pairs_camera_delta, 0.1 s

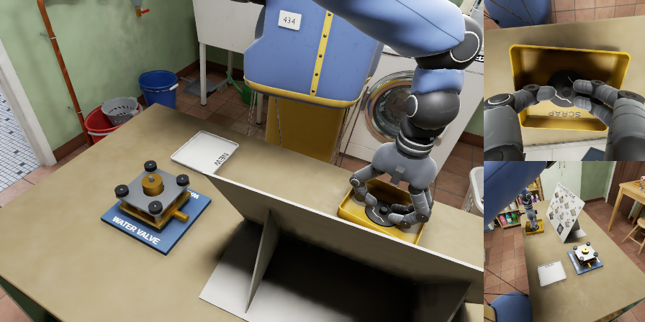R 303 107 709, -3 75 67, 80 42 -43, 29, tips 0 -26 159, 15 23 160, -15 27 160. Camera 552, 3 -75 -66

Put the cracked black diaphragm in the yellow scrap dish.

position x=+0 y=-12 z=-11 grip=-4 thumb thumb_x=+0 thumb_y=+2 thumb_z=+0 index index_x=+0 index_y=-1 index_z=+0 middle middle_x=+0 middle_y=-4 middle_z=+0
